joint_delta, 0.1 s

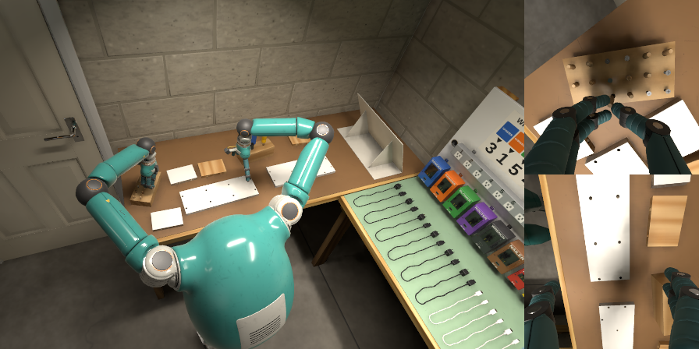R joints 148 84 -117 120 116 -78 63, 412 -246 174, 1 -1 -100, 99 -13 1, 126, tips 0 -81 142, 12 79 144, -12 80 144. L joints 120 51 -97 84 -74 80 10, 555 133 80, 0 7 -100, 70 -71 -5, 0, tips 0 8 145, 12 -10 147, -12 -7 146. Torso joints 430. Base. Camera -363 252 1234, 50 -40 -77, -50 -85 12

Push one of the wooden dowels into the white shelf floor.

R500500500500500500500499t500499500i500500500m500500500 L505501503497504508497500t500499499i500503499m500500500 B500500500
